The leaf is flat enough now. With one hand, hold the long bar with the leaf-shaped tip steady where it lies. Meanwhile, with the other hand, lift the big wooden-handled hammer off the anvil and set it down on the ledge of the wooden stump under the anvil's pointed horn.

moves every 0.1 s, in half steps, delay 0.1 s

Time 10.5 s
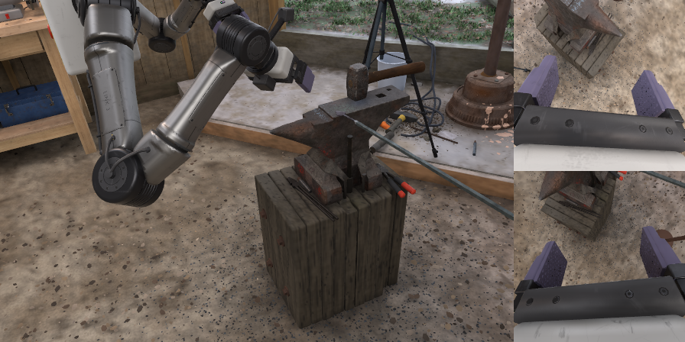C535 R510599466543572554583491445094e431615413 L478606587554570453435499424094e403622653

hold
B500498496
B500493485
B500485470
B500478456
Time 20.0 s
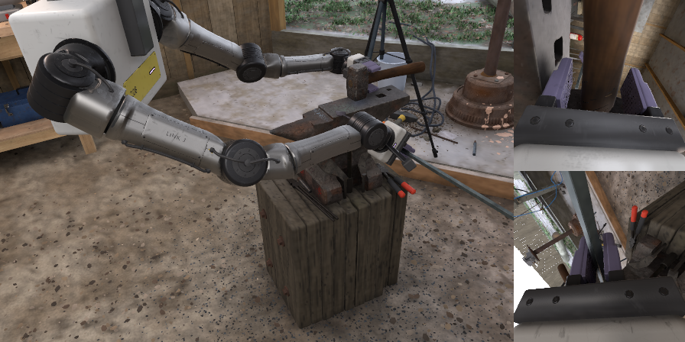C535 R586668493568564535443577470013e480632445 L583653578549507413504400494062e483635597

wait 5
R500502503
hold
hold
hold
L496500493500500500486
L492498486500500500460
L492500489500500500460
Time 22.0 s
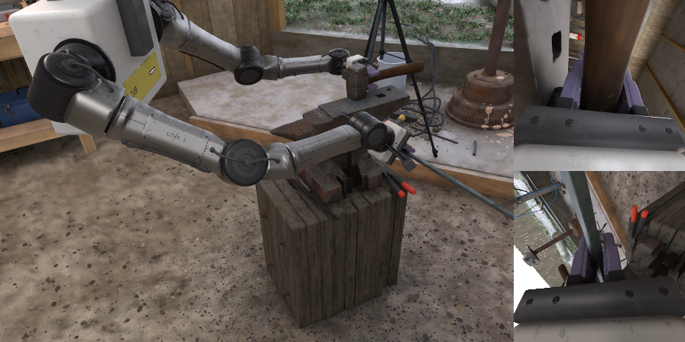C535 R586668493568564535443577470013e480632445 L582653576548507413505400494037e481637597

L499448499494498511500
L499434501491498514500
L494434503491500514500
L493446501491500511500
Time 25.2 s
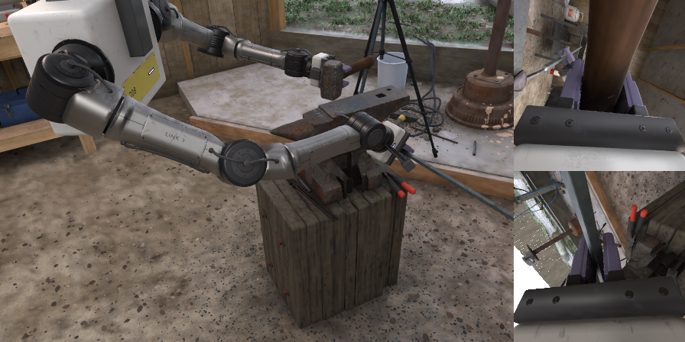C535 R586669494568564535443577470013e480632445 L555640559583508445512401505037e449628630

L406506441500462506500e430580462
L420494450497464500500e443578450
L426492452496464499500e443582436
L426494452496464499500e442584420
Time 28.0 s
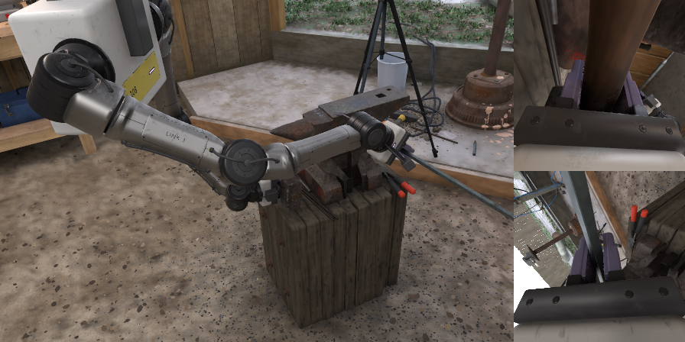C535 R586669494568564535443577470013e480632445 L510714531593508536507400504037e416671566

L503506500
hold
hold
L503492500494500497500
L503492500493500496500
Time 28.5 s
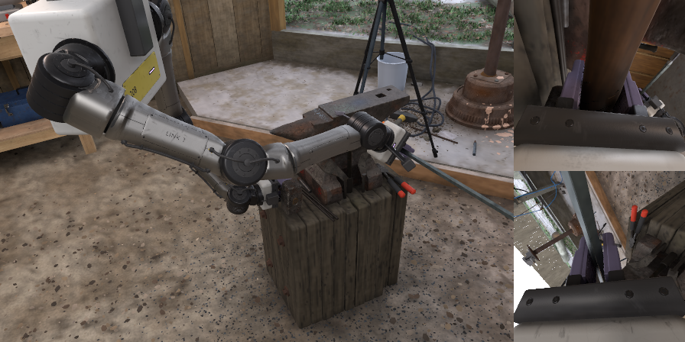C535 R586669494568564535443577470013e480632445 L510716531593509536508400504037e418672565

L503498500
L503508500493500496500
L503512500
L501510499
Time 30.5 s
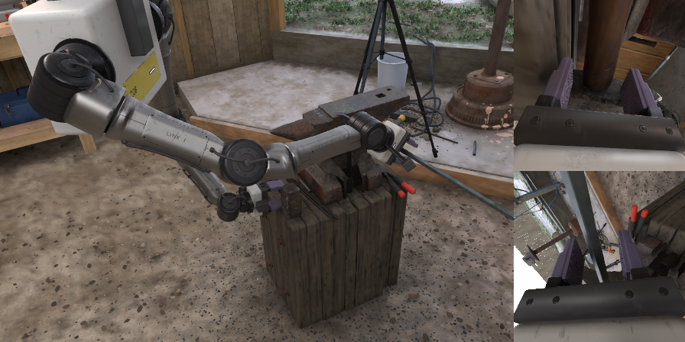C535 R586669494568564535443577470045e480632445 L500720527593507535505400506062e413671563

R499496499 L462486487
R493492496 L470488490
R479480487 L479490493
R462464478 L485494493
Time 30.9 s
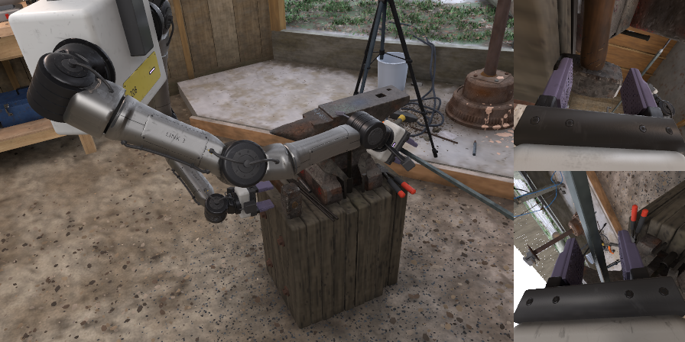C535 R585668493568564535443577470045e479633444 L492717524593507535506400506062e407671563

R448452473 L492496494
R444448471 L494498497
R449452474
R461462480
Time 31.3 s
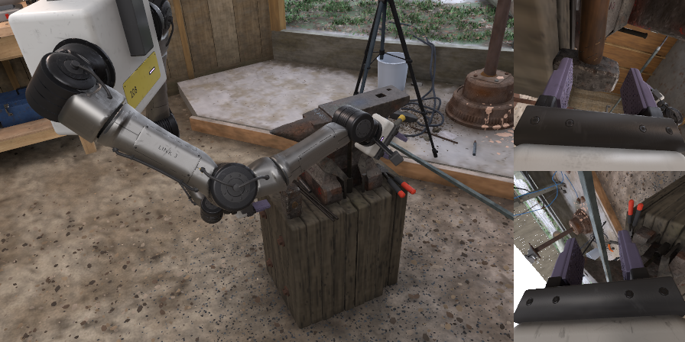C535 R575659488568564535443577470045e473640433 L490716523593507535505400506062e405670563

R476476487
hold
hold
hold
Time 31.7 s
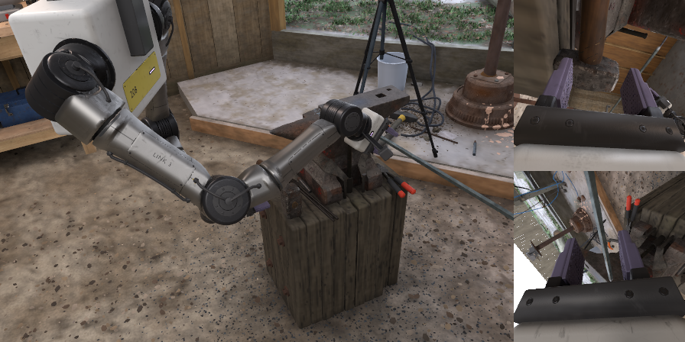C535 R569654485568564535443577470045e470643428 L489716523593507535505400506062e405670563

hold
R500498500
hold
hold
hold
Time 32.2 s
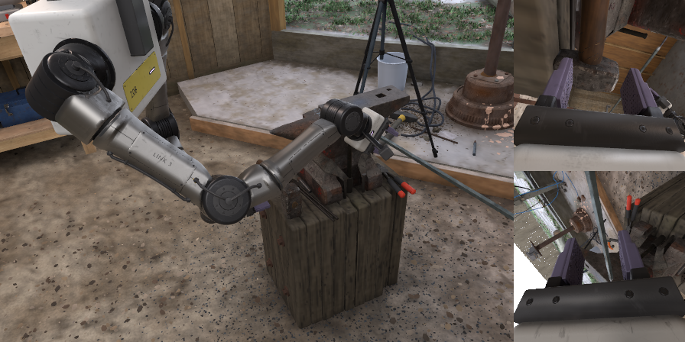C535 R570653485568564535443577470045e470643428 L489716523593507535505400506062e405670563

hold
hold
hold
hold
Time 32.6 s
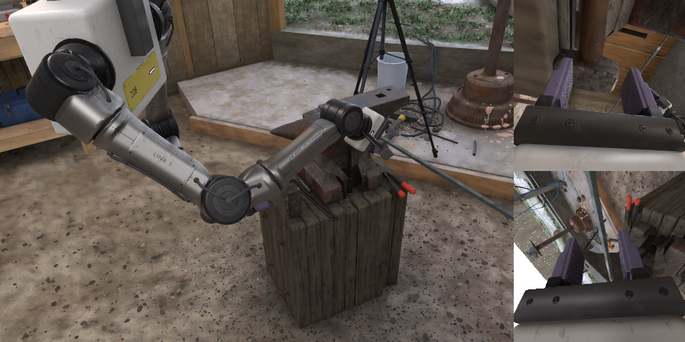C535 R570653485568564535443577470045e470643428 L490716523593507535505400506062e405670563

hold
hold
hold
hold
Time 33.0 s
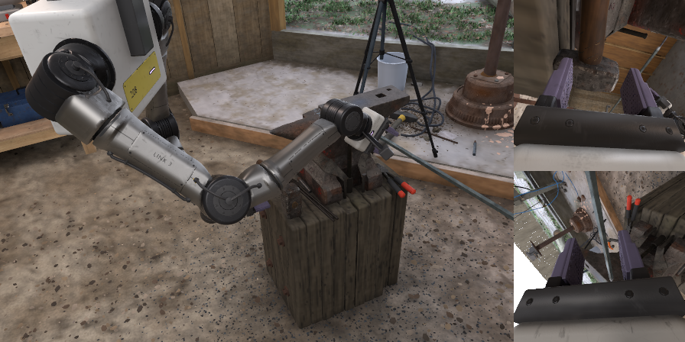C535 R570653485568564535443577470045e470643428 L490716523593507535505400506062e405670563

done
